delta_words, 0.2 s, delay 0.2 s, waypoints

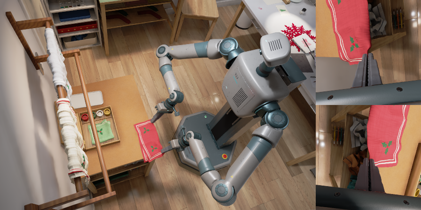R 150 1429 632, -46 84 -27, -80 -53 -28, 2. L 219 1429 427, -53 84 -7, 80 53 27, 2. Base. Camera 1448, 11 88 46, 99 -13 0

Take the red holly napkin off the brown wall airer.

R away 2 close 2 L left 1 away 3 tipaway 0 close 2 B500500500
